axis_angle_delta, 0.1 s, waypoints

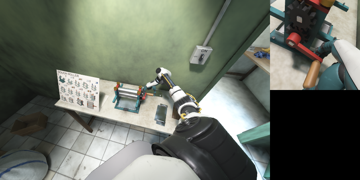R 427 -457 90, -22 17 -96, 74 67 -5, 72, tips 15 4 125, 23 91 125, 6 91 125, -10 43 56, -22 42 51. Base. Head -34 47. Camera 58 -51 720, 56 -38 -73, -56 -83 0

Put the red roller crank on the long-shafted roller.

position: -0.1 0.1 -0.4; rotation: 0.82 0.58 0.00 3.3; gripper: 5.7; thumb: 0.2 2.1 -0.2; index: 0.0 -1.2 0.0; middle: 0.0 -0.9 -0.1; ring: 0.0 -0.1 0.0; little: 0.1 0.0 0.0
base: 0.0 0.0 0.0
head: 0.1 -0.1
